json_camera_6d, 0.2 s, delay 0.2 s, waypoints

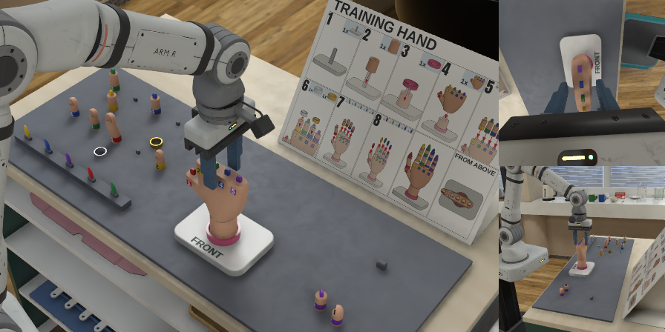R -43 8 1246, 0 73 68, -64 53 -56, 46. Camera 1906, 0 -73 -68
{"arm": {"position": [-0.043, 0.008, 1.246], "rotation": [0.767, 0.439, -0.467, -0.641, 0.525, -0.559], "gripper": 0.046}}

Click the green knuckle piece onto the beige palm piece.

{"arm": {"position": [-0.063, -0.044, 1.247], "rotation": [0.773, 0.437, -0.460, -0.635, 0.526, -0.566], "gripper": 0.046}}
